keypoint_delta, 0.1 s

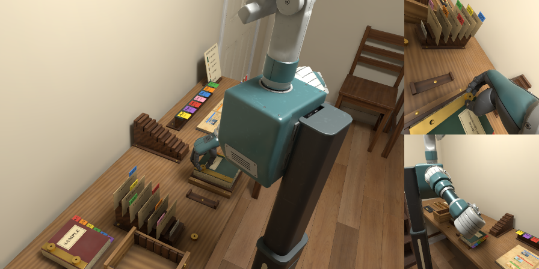R 84 876 968, 1 100 -1, -99 1 -17, 14, tips 14 30 124, 24 59 125, 6 59 125, -10 43 56, -22 42 51. Base. Camera 955, 6 60 80, 100 -9 0

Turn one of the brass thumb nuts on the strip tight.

R499500498485501490513500513t502513496i499495498m499494498r500500500l500500500 B500500500
